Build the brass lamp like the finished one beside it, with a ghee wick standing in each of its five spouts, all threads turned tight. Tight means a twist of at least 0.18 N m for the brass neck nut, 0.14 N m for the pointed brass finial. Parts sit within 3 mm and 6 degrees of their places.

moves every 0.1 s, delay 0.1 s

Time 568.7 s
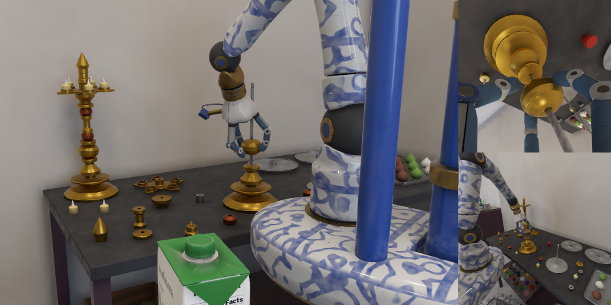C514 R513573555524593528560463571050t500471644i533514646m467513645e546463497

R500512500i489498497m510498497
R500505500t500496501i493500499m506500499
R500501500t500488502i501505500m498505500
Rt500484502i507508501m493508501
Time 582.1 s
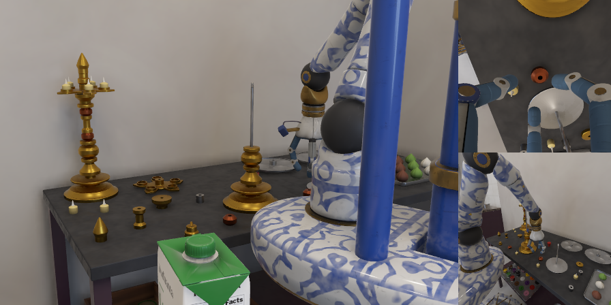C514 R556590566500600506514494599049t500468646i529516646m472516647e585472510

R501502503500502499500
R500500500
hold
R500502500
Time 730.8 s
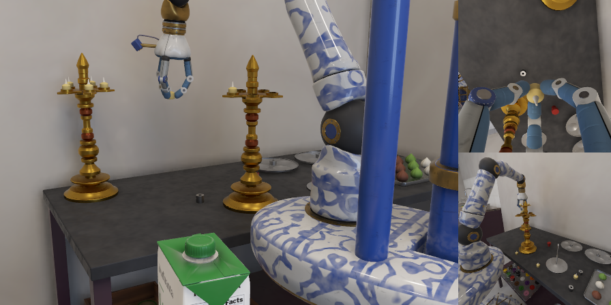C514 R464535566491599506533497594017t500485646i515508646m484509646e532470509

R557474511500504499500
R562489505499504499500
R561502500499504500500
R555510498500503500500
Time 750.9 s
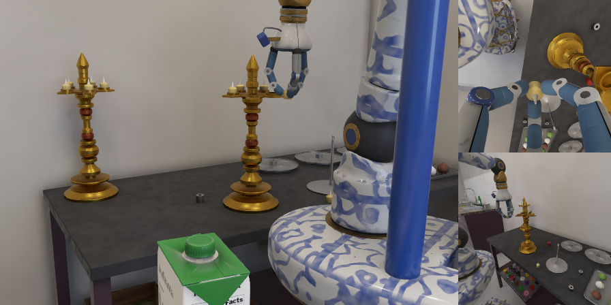C514 R532527527497600507484493599018t500483646i515509646m485508646e569461450

R464488537500504500500
R464498538500504500500
R471504530500503500500
R481511520500502500500
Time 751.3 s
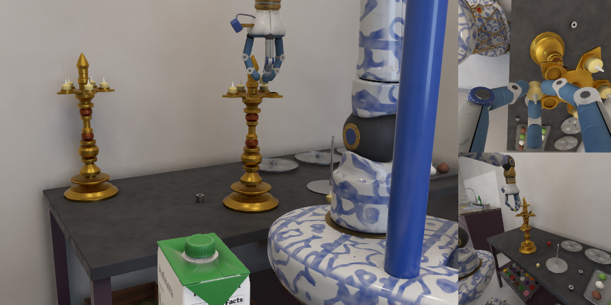C514 R519524540498600506489494599018t500483646i515509646m485508646e563460464

R490516511501502500500
R496511504
hold
R500500500500500501500
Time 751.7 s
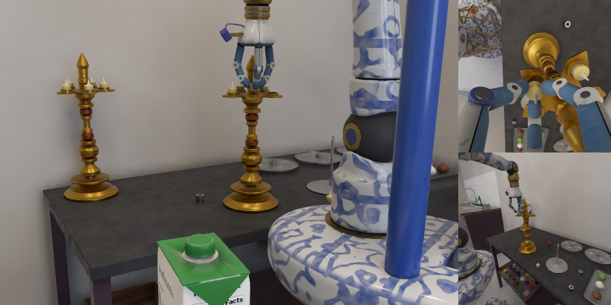C514 R516529544499600507491493599018t500483646i515509646m485508646e559460471

hold
hold
R499501502499500501500
R498501503497500501500
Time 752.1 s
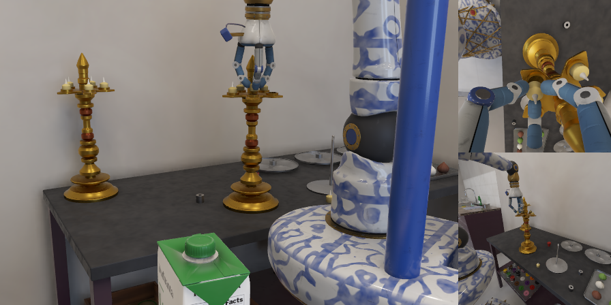C514 R515529544498600506491493599018t500483646i515509646m485508646e559460471

R499503502497500501500
R499506501498500501500t500504498i496497498m503497498
R500507500
R500507501t500503499i497498499m503498499
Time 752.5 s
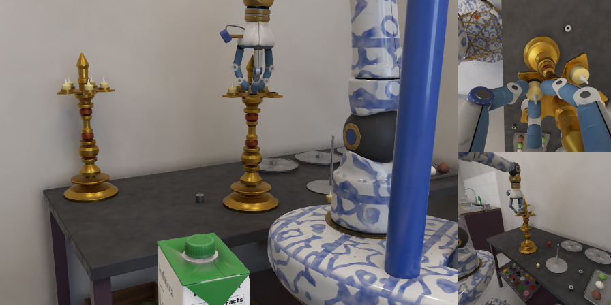C514 R515531545496600503491497600017t500484646i515509646m485508646e559461473

R500504500t500501500i499499500m501499500
R500502500t500499500i501500500m500501500
Rt500499500i501501500m499501500
Rt500498500i502501500m498501500
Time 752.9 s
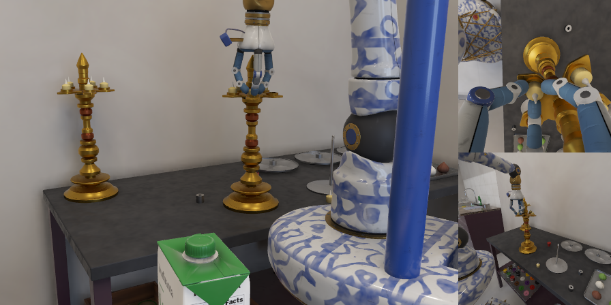C514 R515533545496600503491497600019t500482647i516509646m485509646e558461474

Rt500497500i502501500m498501500
Rt500493500i505503500m495503500
Ri504502500
Ri503502500
Rt500499500
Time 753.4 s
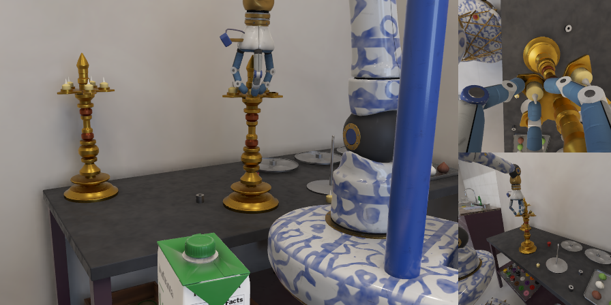C514 R515533545496600503491497600031t500476647i520512646m480511646e558461474

Rm499501500
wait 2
R500492498
R501485494
R503486483
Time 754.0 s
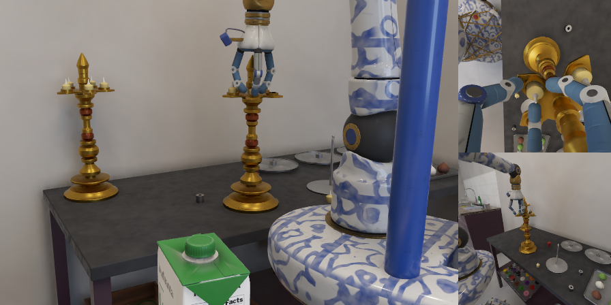C514 R515532545496600503491497600033t500475647i521512646m479513646e559461473

R508491472500498500500
R520500468500493499500
R533510472499489499500
R545520478499484499500
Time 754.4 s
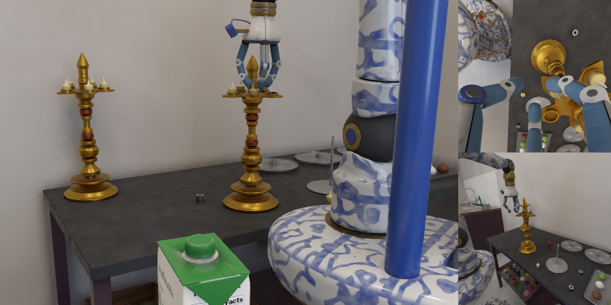C514 R519528534496600503487496599033t500475647i521512646m479513646e563460463

R551527485499480499500
R547536499499479499500
R540544516499479499500
R533549528499479498500
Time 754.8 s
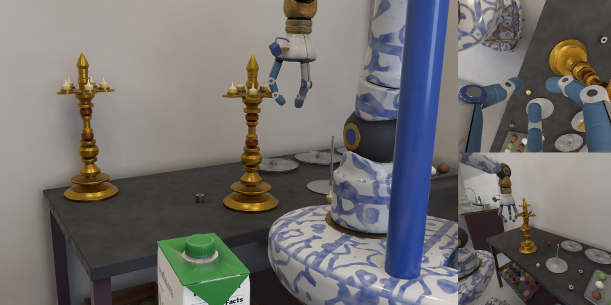C514 R539540528496600501461497592033t500475647i521512646m479513646e569461453

R530550532500480498500
R528550534501481498500
R528550535501481499500
R528550535501480499500
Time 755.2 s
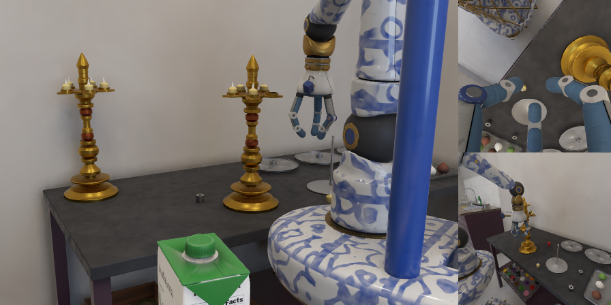C514 R552561540498600499435499576033t500475647i521512646m479513646e564460470

R528550535502481499500
R526547532502482499500
R523542529501484499500
R518532523501487499500
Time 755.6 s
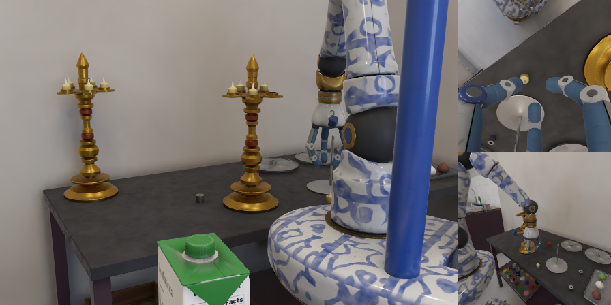C514 R564582554499600499416499554033t500475647i521512646m479513646e560466494

R513522516502491499500e507512524
R507512508
R502504503
hold
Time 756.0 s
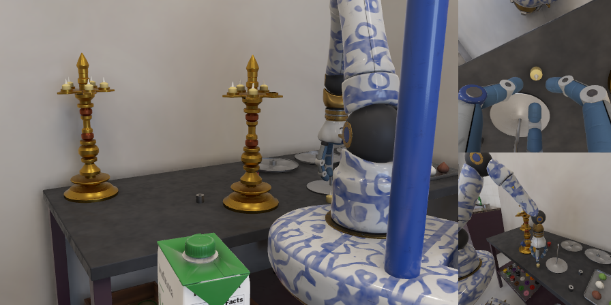C514 R570592561500600500409500542033t500475647i521512646m479513646e562471505

hold
R499506500
R498512500
R498515500
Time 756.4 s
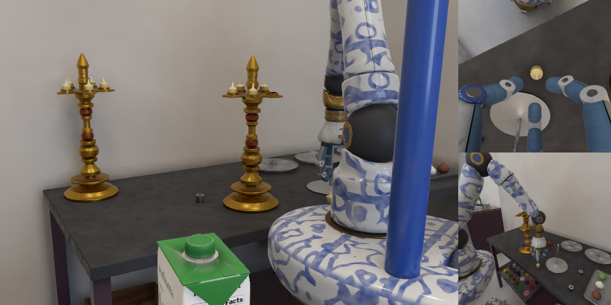C514 R570593561500600500410500543033t500475647i521512646m479513646e562471506

R498516500
R499519499
R499520500
R500517500
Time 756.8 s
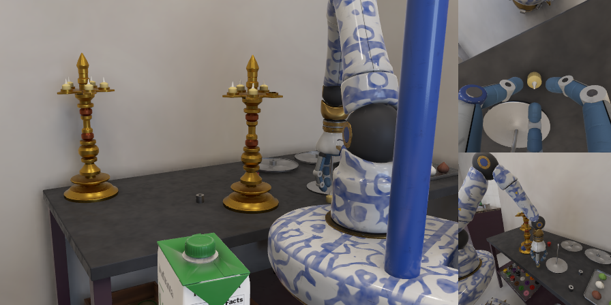C514 R569601561500600500410500543033t500475647i521512646m479513646e561475511

R500513500t500503500i498499500m502499500
R500508500t500509500i493496500m507496500
Rt500504500i497498500m503498500
R500501500t500504498i494497498m506497498
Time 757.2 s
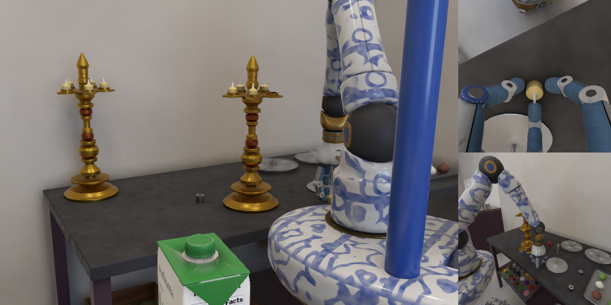C514 R569607561500600500410500543028t500479647i519511646m481511646e562477515

Rt500502500i498499500m501499500
Rt500504501i497498501m503498501
Rt500498501i502501501
Rm504498500
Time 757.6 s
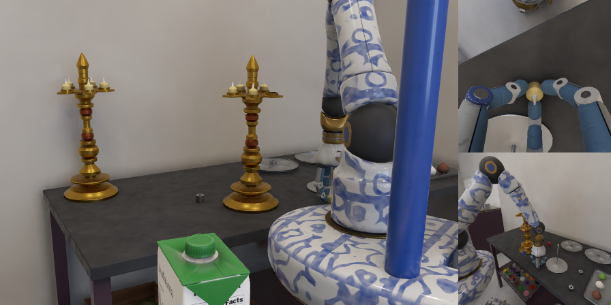C514 R569607561500600500410500543020t500483647i515509647m484509646e562478515

Rt500504498i495497498m503498498
Rm503498498
Ri495497498
R500498500m503498498
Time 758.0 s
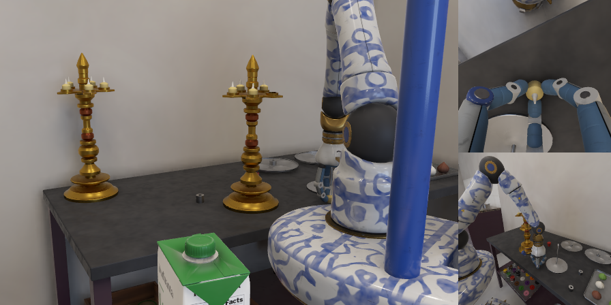C514 R569607561500600500410500543018t500483647i515509647m486508646e562478515

R500490500
R499480499
R493468497
R488458494
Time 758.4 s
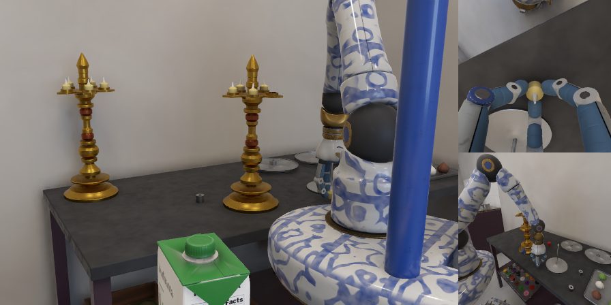C514 R569603561500600500410500543018t500483647i515509647m486508646e562475512

R484449490
R480444488t500505498i495496497
R478442488499499500500m504498498
R478442489
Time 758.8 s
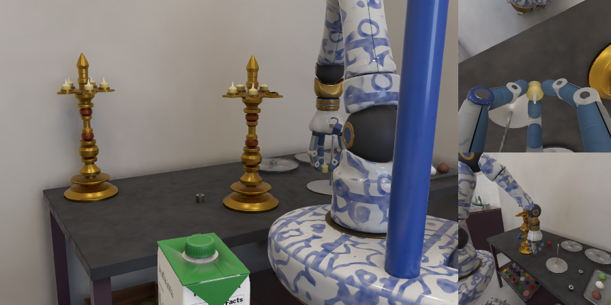C514 R562582558500600501410500543017t500483647i515509646m486508646e560466495

R479441489499500500500
R479441488
R478441488
R478441488
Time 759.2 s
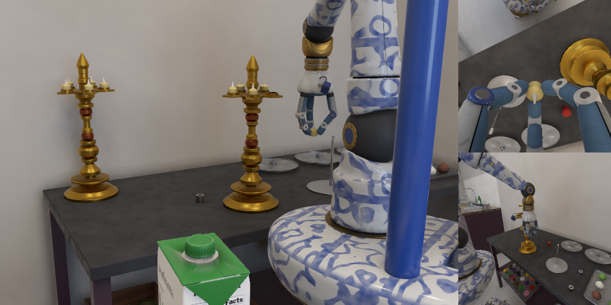C514 R553556553500600501409500542017t500483647i515509646m487508646e561461478

R478442489
R479446490
R478457493
R476470498
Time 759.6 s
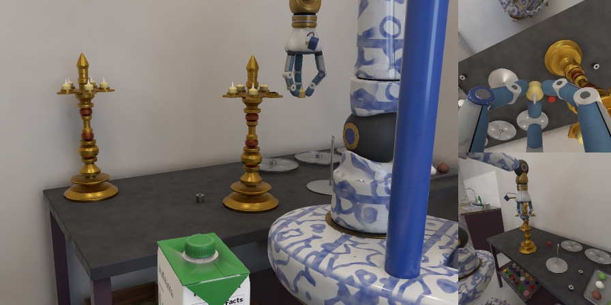C514 R543529547500600501409500543017t500483647i515509646m487508646e563460468

R472490508
R470507515
R474514515
R481512511
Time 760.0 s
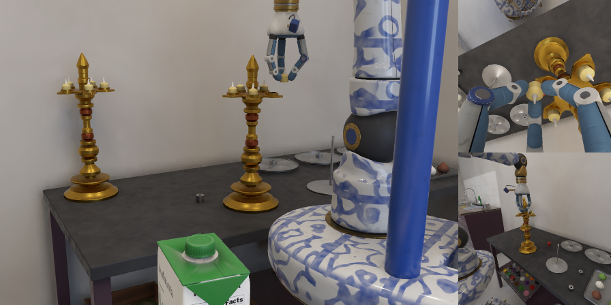C514 R532526550500600500409500542017t500483647i515509646m487508646e560461474

R490506506
R497502502
hold
hold
